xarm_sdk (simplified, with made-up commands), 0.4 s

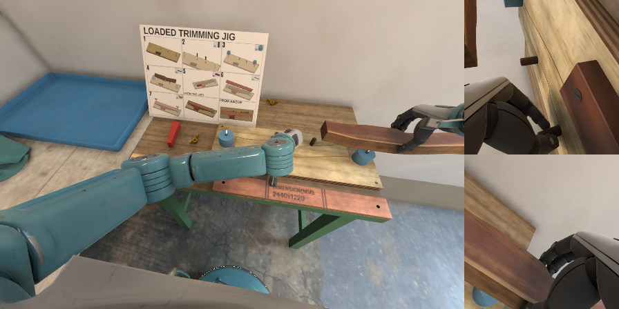R 541 -368 129, 3 -2 -100, 99 -15 3, 48, tips 15 17 124, 24 83 125, 6 76 125. L 588 -72 31, 68 38 -63, -50 86 -3, 2, tips 16 -35 124, 16 -60 125, 7 -44 66. Base. Camera 170 12 488, 57 10 -82, 17 -99 0
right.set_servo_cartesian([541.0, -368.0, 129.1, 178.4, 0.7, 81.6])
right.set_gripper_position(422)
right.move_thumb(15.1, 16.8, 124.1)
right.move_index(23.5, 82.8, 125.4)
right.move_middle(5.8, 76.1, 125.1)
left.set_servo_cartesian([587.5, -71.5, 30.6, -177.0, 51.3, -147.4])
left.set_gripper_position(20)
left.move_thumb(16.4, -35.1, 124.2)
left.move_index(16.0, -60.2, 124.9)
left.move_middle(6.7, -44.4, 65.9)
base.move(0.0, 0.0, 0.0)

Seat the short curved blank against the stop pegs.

right.set_servo_cartesian([541.1, -367.8, 130.9, 178.3, 0.7, 81.5])
right.set_gripper_position(291)
right.move_thumb(18.4, 50.7, 114.2)
right.move_index(21.6, 61.4, 122.1)
right.move_middle(6.6, 64.0, 122.1)
left.set_servo_cartesian([588.1, -71.1, 30.9, -176.8, 51.4, -147.3])
left.set_gripper_position(114)
left.move_thumb(16.3, -25.8, 124.2)
left.move_index(16.0, -67.4, 124.9)
left.move_middle(6.7, -44.5, 67.0)
base.move(0.1, -0.1, 0.0)
